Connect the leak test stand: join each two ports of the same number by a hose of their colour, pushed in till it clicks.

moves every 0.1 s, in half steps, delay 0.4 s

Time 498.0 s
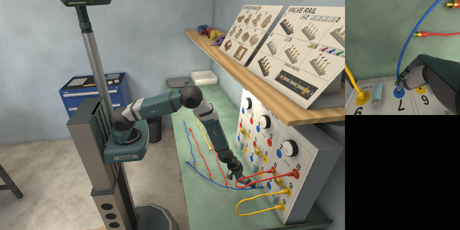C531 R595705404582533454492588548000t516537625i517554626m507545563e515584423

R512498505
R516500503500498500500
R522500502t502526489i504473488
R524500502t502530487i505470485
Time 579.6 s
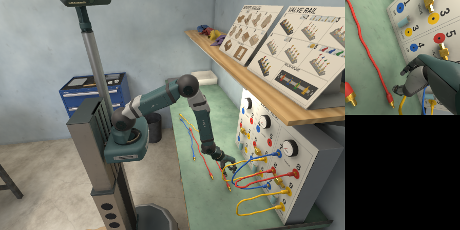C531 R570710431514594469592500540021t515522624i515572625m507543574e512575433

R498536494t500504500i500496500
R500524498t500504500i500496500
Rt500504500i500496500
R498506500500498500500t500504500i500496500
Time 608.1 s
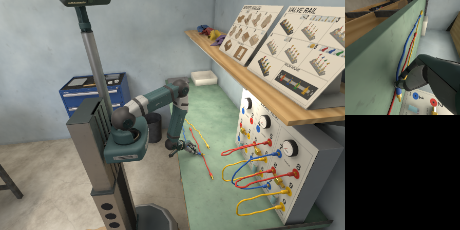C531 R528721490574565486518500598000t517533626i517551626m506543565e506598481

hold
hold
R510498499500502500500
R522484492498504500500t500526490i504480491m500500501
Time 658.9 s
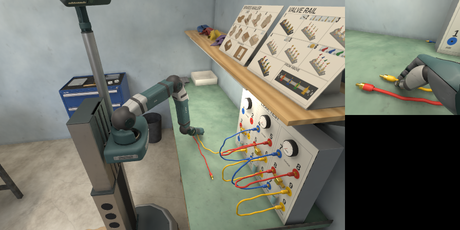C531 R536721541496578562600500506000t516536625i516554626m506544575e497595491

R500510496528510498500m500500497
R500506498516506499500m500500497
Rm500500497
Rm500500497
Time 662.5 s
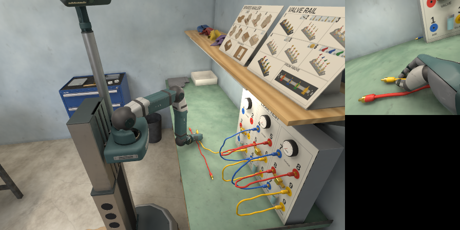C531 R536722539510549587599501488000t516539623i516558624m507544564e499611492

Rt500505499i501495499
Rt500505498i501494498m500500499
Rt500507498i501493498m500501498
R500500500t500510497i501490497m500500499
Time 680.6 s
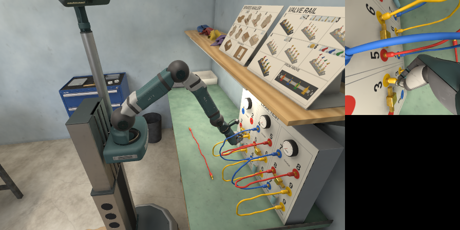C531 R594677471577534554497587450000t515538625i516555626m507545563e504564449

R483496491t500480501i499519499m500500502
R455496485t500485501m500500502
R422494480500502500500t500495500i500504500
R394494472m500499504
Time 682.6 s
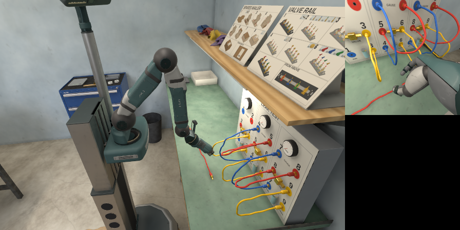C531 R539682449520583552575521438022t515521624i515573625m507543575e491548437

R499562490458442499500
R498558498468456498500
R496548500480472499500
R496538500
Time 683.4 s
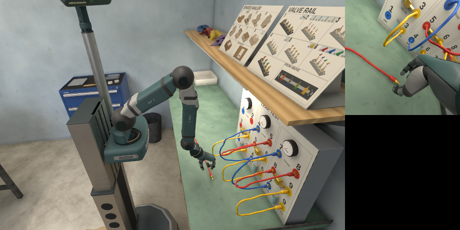C531 R539707439500600497600500506022t515521624i515573625m507543575e507567435

hold
R507506508500498500500t500505500i500496500
R515512517500496500500
R522524525500494500500i500496500
R526532528500494500500t500504500i500496500
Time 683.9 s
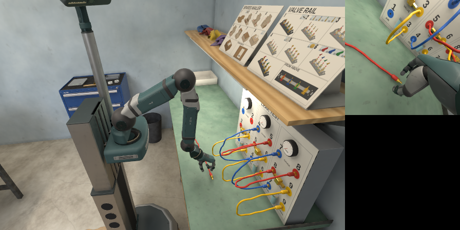C531 R539710439500600496600500507022t515521624i515573625m507543575e509570435

R520540523500494500500t500504500i500496500
R511544513t500504500i500496500
R502538506t500504500i500496500
R500524502t500504500i500496500
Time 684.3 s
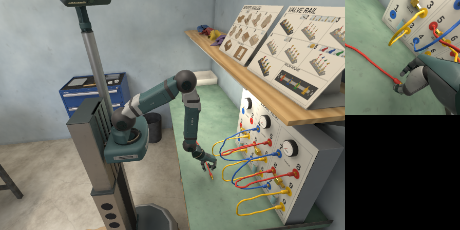C531 R542712442500600496600500509016t515525624i515569625m507543575e510572437

R500512500t500504500i500495500
R500506500498498500500t499504500i500496500
R500506502494490498500t500504500i501495500
R498506502486480499500t500504500i501494500
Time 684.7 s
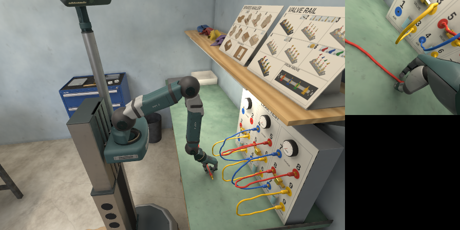C531 R545720445500600496599500512008t516530624i516564625m507543575e514579440

R498506504478468496500t500505500i501494500
R498508506469458492500t500505500i501493500
R496508506467452488500t500505500i501492499
R494508506465452486500t500506500i501492499
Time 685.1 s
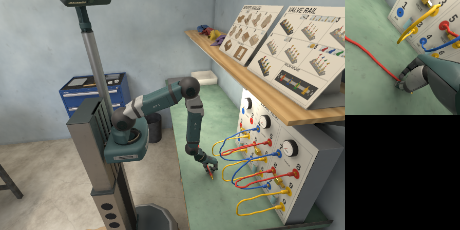C531 R545720446502600494599499517003t515534624i516561626m507543575e514580440

R494510506467454482500i501494499
R494512506466456478500t500508498i501491498m500500499
R494512504466458472500t500512496i502486496m500500497
R494514504466460468500t501516494i503483494
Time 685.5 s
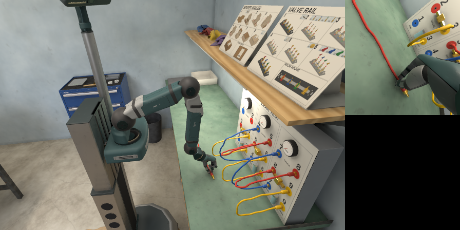C531 R546720446513596475589499545000t515537625i516556627m507543575e515581442

R494514504467464464500m500500497
R494516504467468462500m500500497
R494516502473476466500m500500497
R496514502482484475500m500500497
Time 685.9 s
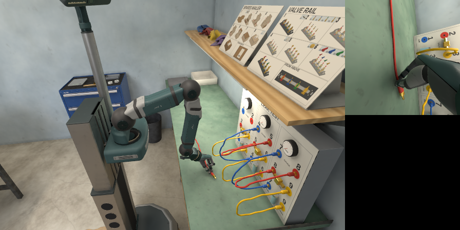C531 R546720447538584461572500570000t516536626i516555627m507543573e516586445

R498512502491492487500m500500497
R500510502496496494500m500500497
Rm500500497
Rm500500497
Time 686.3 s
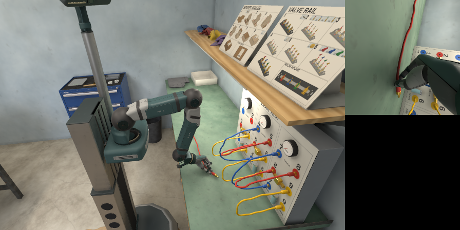C531 R545721447562565456557500582000t516535626i516554626m507543570e519598448

hold
R500506500t500522493i503482493m500501499
R496494500t502533486i506471486
R488478501t504544477i509461476
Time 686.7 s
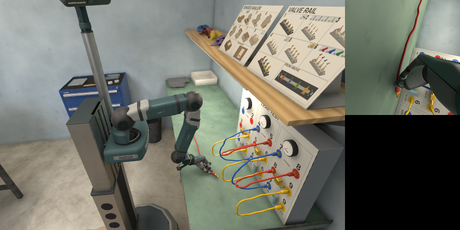C531 R545721447568559456554500584000t517535626i516554626m507543565e519602448

R456460505494494502500t503541479i508463479m500501499
R423452514488486505500t502534485i506470485m500501498
R410456537482474507500t501527489i505477490
R418462560480464507500t501529488i505476489
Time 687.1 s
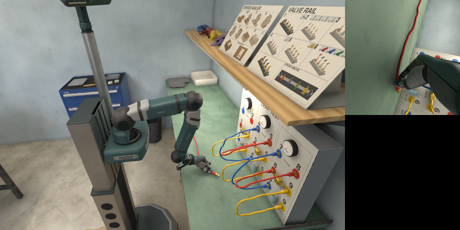C531 R545720447568559456554500584000t517536626i516553626m507544564e519602448

R442466584478458508500t502533486i506472486
R465466601478454508500t502536484i506469484
R488466611478454508500t503540481i507466481
R502466612478456506500t503543478i508463478
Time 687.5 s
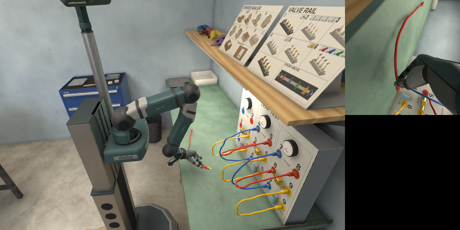C531 R530710452571558460542510590000t517535626i516552626m507545562e517594453

R518464611478460506500t504544476i509461476
R532460608478466504500
R553454594480474503500
R574452577480480503500
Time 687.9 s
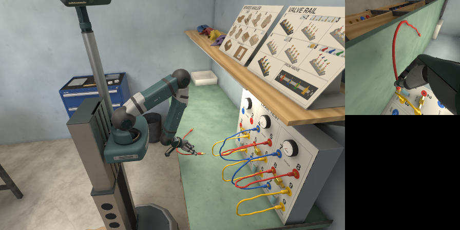C531 R525703473579557475512526596000t517535626i516552626m507545562e506580469

R590450554480488503500
R601450535480492505500t504544476
R606452520480494505500
R611458510480496505500
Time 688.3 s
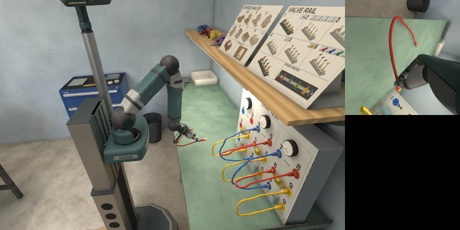C531 R533694493582555485490540591000t517535626i516552626m507545562e493564474

R612468502482496505500
R610474500484496505500
R596484499490500505500
R578490496496504502500
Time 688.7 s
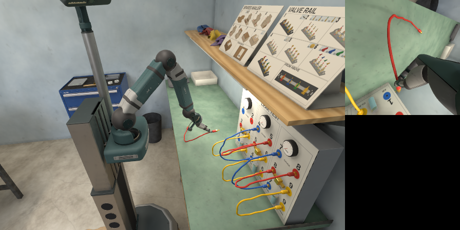C531 R554683500581555482483553583000t517536626i516552626m507545562e489557469

R554498496t503541479i508464479
R534500498500502500500t502535484i506470484
Rt501528489i505477490m500500499
R504502500t500525491i504479491
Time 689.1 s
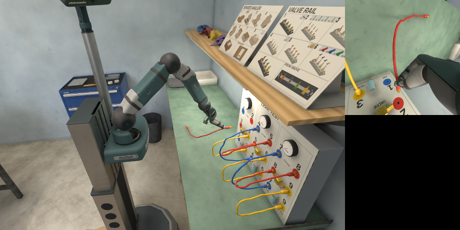C531 R576678500579556477480560578000t517536626i516552626m507545562e494560466

Rm499500500
Rm500500501
hold
hold
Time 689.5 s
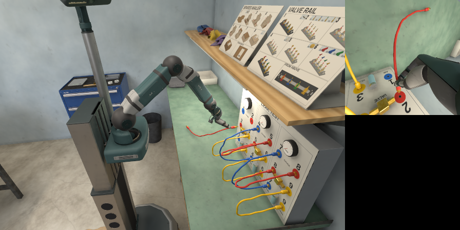C531 R582678500579556475482560578000t517535626i516553626m507545562e497563466

hold
hold
R498500500
hold
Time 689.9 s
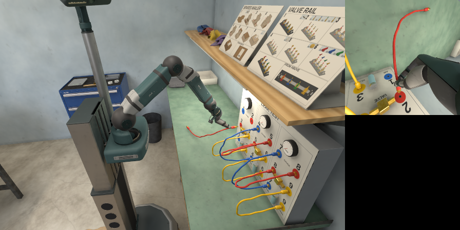C531 R582678500579556475482560578000t517535626i516553626m507545562e497563466

hold
R500502500
hold
hold
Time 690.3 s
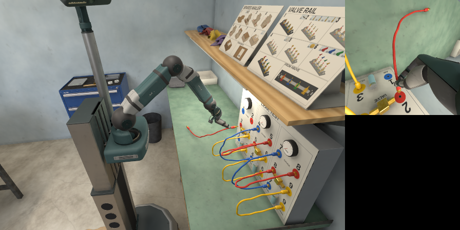C531 R582678500579556475482560578000t517535626i516553626m507545562e497563466

R500502500
hold
hold
R504500502500502502500
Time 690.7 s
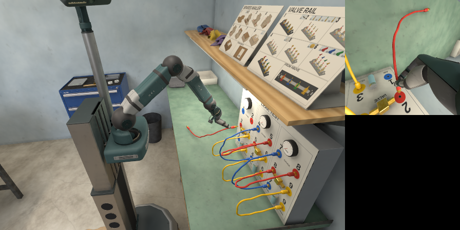C531 R582678500579556475482560578000t517535626i516553626m507545562e497563466

R508496503502504504500
R512496505502506504500
R515496507502508506500
R513496507502506504500
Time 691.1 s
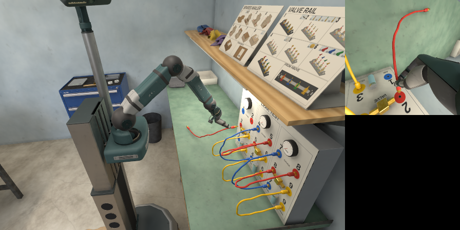C531 R582678500579556475482560578000t517535626i516553626m507545562e497563466

R508498503
R504502502
R502502500
hold
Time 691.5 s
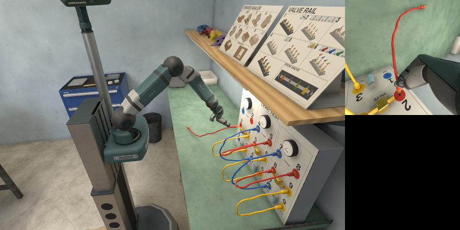C531 R584677501576559473483558580000t517535626i516553626m507545562e498564466

hold
R502502500
R506502500
R508502499500502500500
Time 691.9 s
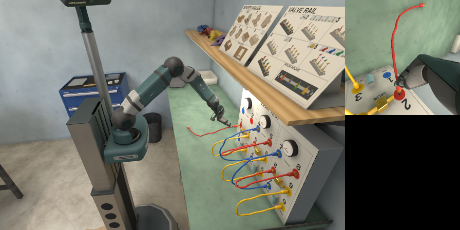C531 R585677501576560473484558580000t517535626i516553626m507545562e498564466

R510500499
R508498501
R508498503
R512498505
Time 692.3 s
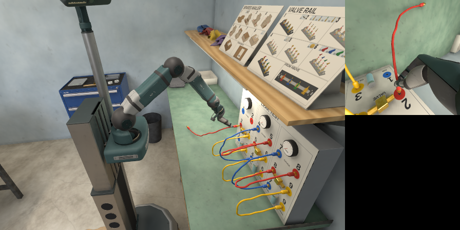C531 R586677501576559473484558580000t517535626i516553626m507545562e498565466

R516498505
R520498503t501529488i505476489
R522500502500502500500t502533486i506472486
R524500502t502537483i506469483
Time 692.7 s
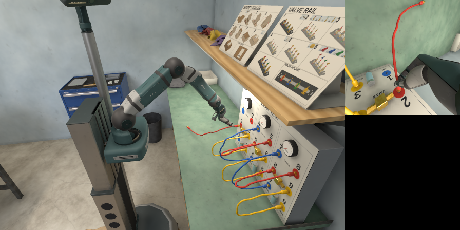C531 R588676502575560472484558580000t517535626i516553626m507545562e499565466

R528500504t503540481i507465481
R530500504t503543478i508462478
R530500504t503544476i508461475
R526498504
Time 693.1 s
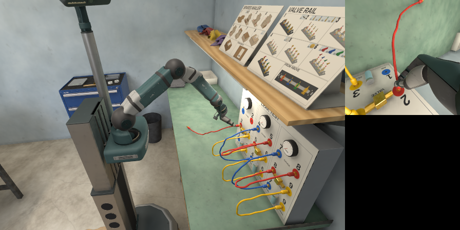C531 R590676502575560471484558580000t517535626i516553626m507545562e500567466

hold
hold
hold
R514500503t503540480i507465480m500500501
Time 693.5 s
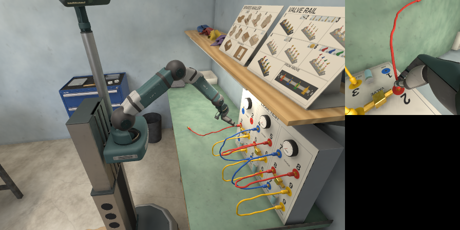C531 R592676502574561471484558580000t517535626i517552626m507545562e501569466

R506498502t500519491i502485492m500499505
R502496502t498495498i499510499m500497508
R494494504500498498500t498485498i499519499m500499507
R473486510500496498500t498482499i499521499m499501505
R445484514502496500500t499487500i499514500m499501504
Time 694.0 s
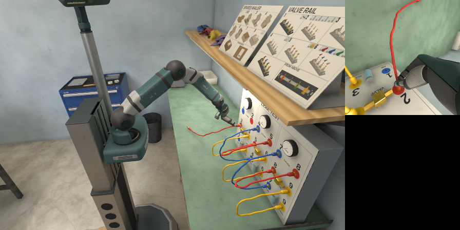C531 R592676502574561471484558580000t517536626i517553626m507545562e501569466

R419480524514514505500t500496500i500504500m500500502
R402482531529534514500i500499501m500500502
R397494541540548521500
R399510551544554525500m500500501
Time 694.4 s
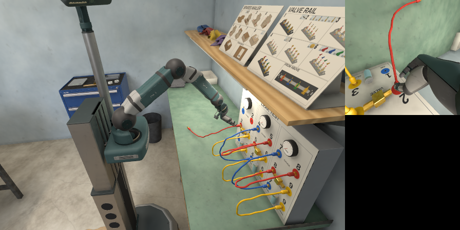C531 R591675503575560472484558580011t516528624i516565625m507543570e499566466

R406528559544556527500
R412538564544554529500
R419546568544554529500
R421550572544554531500
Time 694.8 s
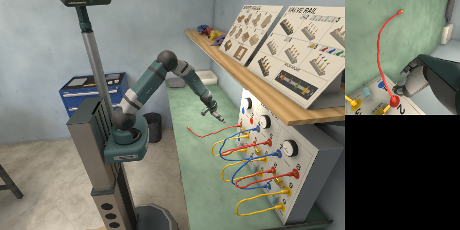C531 R571671509565570470497541591023t515521624i515573626m506544573e490556467

R423550572544554533500
R423550572545554535500
R423552570543554535500
R425554568543554537500
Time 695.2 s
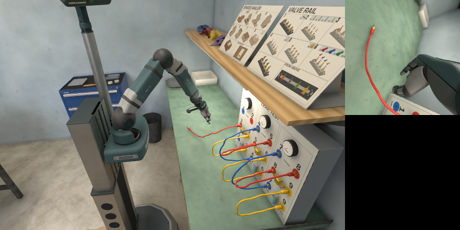C531 R552678522538589476528514595022t515521624i515573626m506544574e486556473

R430562561541552537500
R439570550537550535500
R458574533530540528500
R475568518522528521500
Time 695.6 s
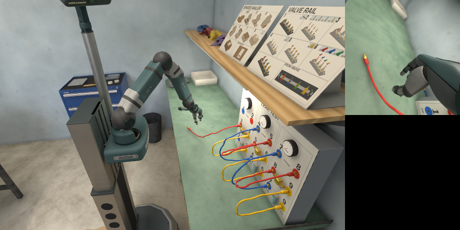C531 R535689537509599496561498579022t515521624i515573626m506544574e484562482

R489550509511514511500
R496534502
R498518500
hold
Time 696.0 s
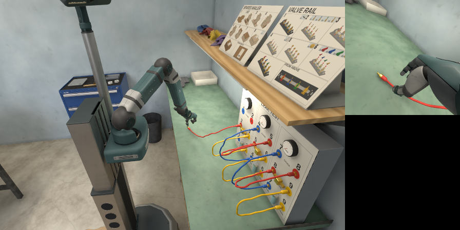C531 R522702548488597522585498553022t515521624i515573626m506544574e484572491

hold
R500502498500500500500
hold
hold
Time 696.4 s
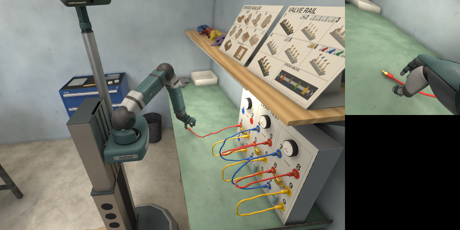C531 R521710549485595527588500547022t515521624i515573626m506544574e486579494

R507506508502502500500t500504501i500494500
R511512515
R515526519504504502500t500505500i500494500
R515536519504504502500t500506500i500494500
R511542513502504502500t500506500i500494500
R507542508t500505500i500493500
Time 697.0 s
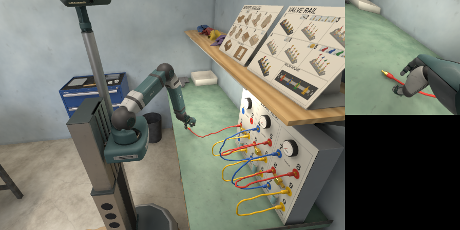C531 R521710549485595527588500547022t515521624i515572626m506544574e486580494

R502534502t500505500i501493500
R502522500t500506500i501493500
Rt500506500i501493500
R500508498502502500500t499506499i500493499
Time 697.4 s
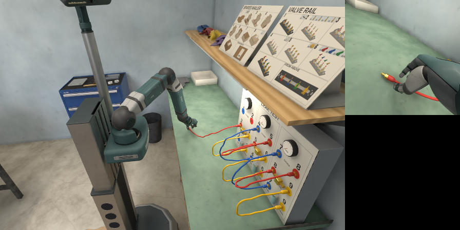C531 R524715553485594530589500545012t515527625i515565626m506544574e487587497

R502508498508510503500t499508499i501493498
R502508496517518507500t499508499i501493498
R502510496529528510500
R499512492539534513500t499506498i501493498
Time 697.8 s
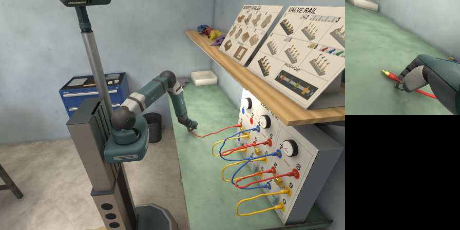C531 R524720554485594530590500545003t516532625i516557626m506544574e488591497

R499512490545536513500t500511496i502488496m500500498
R499514490549534513500t501514495i503484494m500500497
R499514492553530508500m500500497
R497514492553526506500m500500497
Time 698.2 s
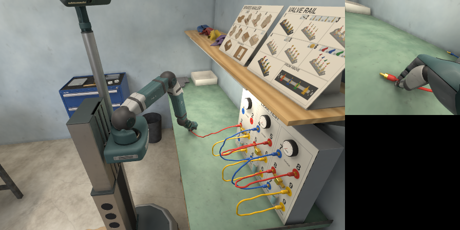C531 R524720554485589542594500534000t516536626i516554626m506544574e489592497

R499514492546520505500i502485495m500500497
R500512494534512502500m500500497
R500508496520506501500m500500497
Rt500515495m500500497
